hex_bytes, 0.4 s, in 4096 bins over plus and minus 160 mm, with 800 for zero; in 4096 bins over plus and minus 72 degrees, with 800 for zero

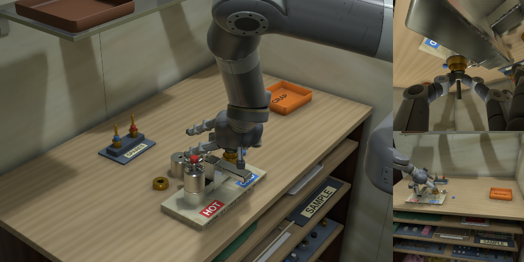R 92 750 1208, -7 76 64, -100 -8 -2, 8, tips 0 -17 175, 30 108 169, 0 14 177, -30 105 172. Camera 860, 0 51 86, 100 0 0

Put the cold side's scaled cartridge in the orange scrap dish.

79780C786800800800FFF8008008008007A88348008008008007EE807
